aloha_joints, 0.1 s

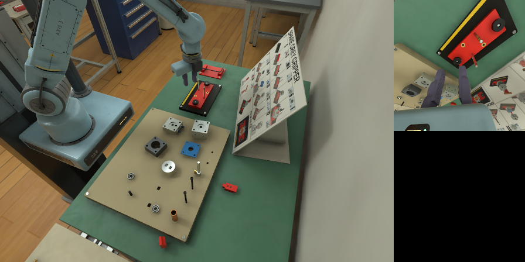R joints -33 29 10 107 -20 51 66, 430 314 97, 0 1 -100, 55 84 1, 28. Torso joints 522. Base. Camera 712 -303 602, -26 58 -77, 92 38 -2
[-0.573, 0.514, 0.173, 1.865, -0.350, 0.888, 1.154, 0.39, 0.522, 0.000, 0.000, 0.000]

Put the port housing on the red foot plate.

[-0.471, 0.473, 0.206, 1.971, -0.355, 0.818, 0.980, 0.86, 0.522, 0.000, 0.000, 0.000]
